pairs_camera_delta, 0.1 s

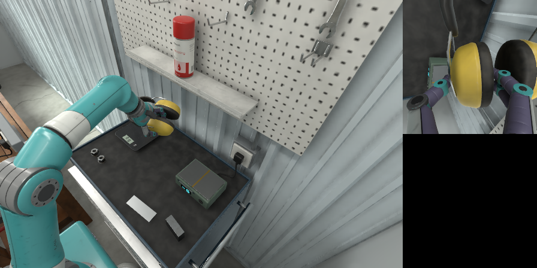R -150 -29 723, 31 35 89, 31 -92 25, 45, tips 0 -30 122, 10 30 123, -10 30 123. Camera 770, 6 -69 -72

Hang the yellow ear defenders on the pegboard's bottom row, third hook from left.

position x=-1 y=-12 z=-26 rotation rx=+9.3 ry=+5.4 rz=+10.5 grip=-15 thumb thumb_x=+0 thumb_y=+22 thumb_z=-6 index index_x=+0 index_y=-16 index_z=-4 middle middle_x=+0 middle_y=-16 middle_z=-4
